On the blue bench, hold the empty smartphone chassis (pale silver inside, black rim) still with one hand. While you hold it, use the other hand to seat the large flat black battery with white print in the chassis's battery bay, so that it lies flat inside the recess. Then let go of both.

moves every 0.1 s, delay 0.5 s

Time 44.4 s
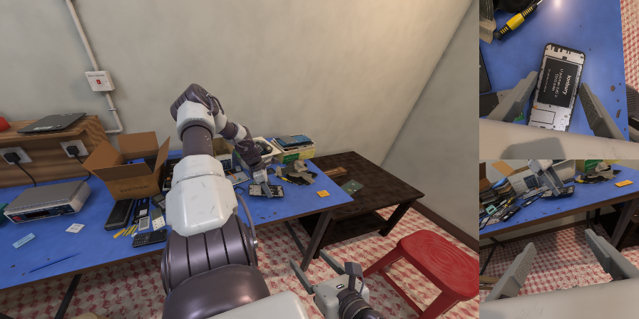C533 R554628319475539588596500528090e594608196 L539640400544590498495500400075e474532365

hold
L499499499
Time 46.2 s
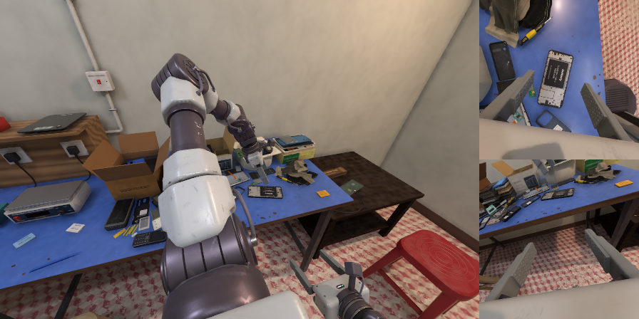C533 R554628319475539588596500528090e594608197 L533615400544590498495500400086e470514356

hold
hold
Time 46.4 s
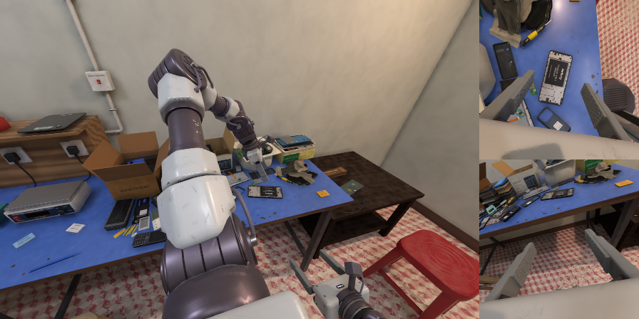C533 R554628319475539588596500528090e594608197 L533613400544590498495500400086e470513355

hold
hold
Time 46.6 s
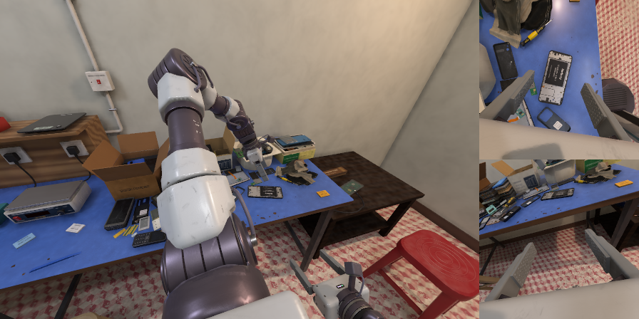C533 R554628319475539588596500528090e594608197 L533613400544590498495500400086e470513355

hold
hold
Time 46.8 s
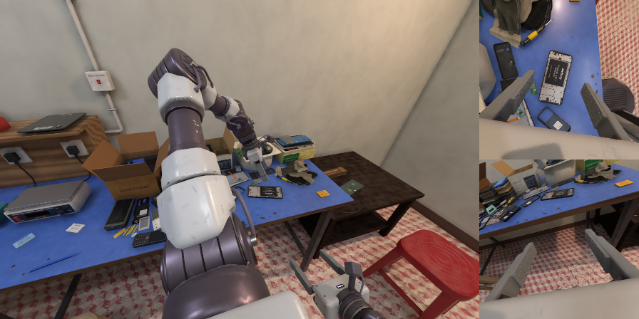C533 R554628319475539588596500528090e594608197 L533613400544590498495500400086e470513355

hold
hold
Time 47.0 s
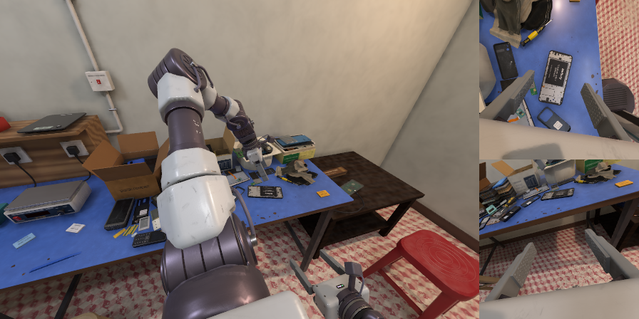C533 R554628319475539588596500528090e594608197 L533613400544590498495500400086e470513355

hold
hold
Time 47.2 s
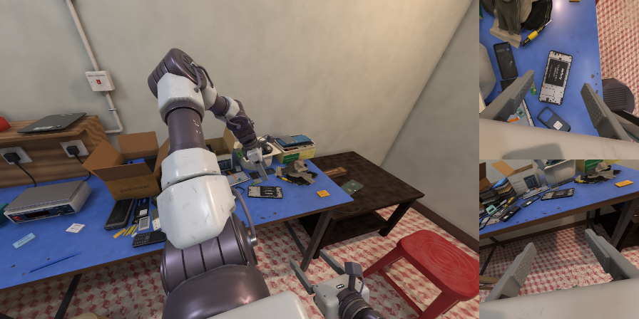C533 R554628319475539588596500528090e594608197 L533613400544590498495500400086e470513355

done
